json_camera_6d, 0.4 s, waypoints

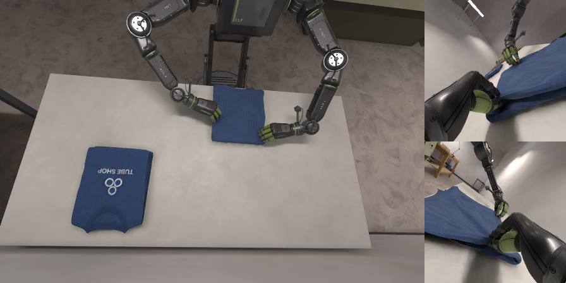R 22 -135 993, 43 41 81, 87 7 -49, 0, tips 15 38 126, 22 53 126, 4 53 126, -12 47 122, -28 49 110. L 245 -40 986, -69 28 67, 72 14 68, 1, tips 15 -36 126, 22 -52 126, 3 -53 127, -12 -47 122, -28 -49 110. Base. Camera 1740, 10 -31 -95
{"right": {"position": [0.022, -0.135, 0.993], "rotation": [0.256, -0.912, 0.322, 0.867, 0.069, -0.494], "gripper": 0.000, "thumb": [0.015, 0.038, 0.126], "index": [0.022, 0.053, 0.126], "middle": [0.004, 0.053, 0.126], "ring": [-0.012, 0.047, 0.122], "little": [-0.028, 0.049, 0.110]}, "left": {"position": [0.245, -0.040, 0.986], "rotation": [-0.100, -0.949, 0.299, 0.721, 0.138, 0.679], "gripper": 0.001, "thumb": [0.015, -0.036, 0.126], "index": [0.022, -0.052, 0.126], "middle": [0.003, -0.053, 0.127], "ring": [-0.012, -0.047, 0.122], "little": [-0.028, -0.049, 0.110]}, "base": [0.000, 0.000, 0.000]}

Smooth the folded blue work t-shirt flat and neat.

{"right": {"position": [0.026, -0.134, 0.993], "rotation": [0.256, -0.911, 0.322, 0.867, 0.069, -0.494], "gripper": 0.090, "thumb": [0.015, -0.010, 0.123], "index": [0.020, 0.102, 0.125], "middle": [0.004, 0.105, 0.125], "ring": [-0.014, 0.102, 0.123], "little": [-0.029, 0.101, 0.104]}, "left": {"position": [0.242, -0.041, 0.986], "rotation": [-0.100, -0.949, 0.299, 0.721, 0.138, 0.680], "gripper": 0.092, "thumb": [0.015, 0.011, 0.123], "index": [0.022, -0.103, 0.125], "middle": [0.004, -0.105, 0.126], "ring": [-0.014, -0.103, 0.123], "little": [-0.029, -0.098, 0.105]}, "base": [0.000, 0.000, 0.000]}
